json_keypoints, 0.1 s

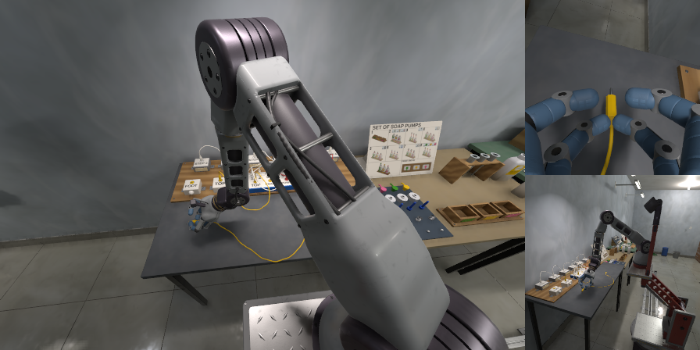R 619 412 89, 6 75 -66, 96 14 24, 22, tips 18 -19 131, 18 19 130, -18 7 144, -18 -10 144. Base. Head -6 45. Camera 231 182 692, 71 -7 -70, -10 -100 0
{"arm": {"points": [612.0, 322.8, 168.1, 598.7, 409.4, 83.5, 639.5, 415.3, 93.7], "thumb": [18.4, -19.3, 130.7], "index": [18.4, 19.2, 130.4], "middle": [-18.4, 7.1, 144.0], "ring": [-18.4, -10.2, 144.4]}, "base": [0.0, 0.0, 0.000], "head": [-0.100, 0.780]}

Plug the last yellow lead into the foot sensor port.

{"arm": {"points": [622.8, 334.9, 183.3, 616.7, 411.4, 88.6, 655.7, 420.3, 102.9], "thumb": [18.4, -19.3, 130.8], "index": [18.4, 19.6, 130.5], "middle": [-18.4, -9.1, 135.7], "ring": [-18.4, 6.6, 136.1]}, "head": [-0.101, 0.780]}
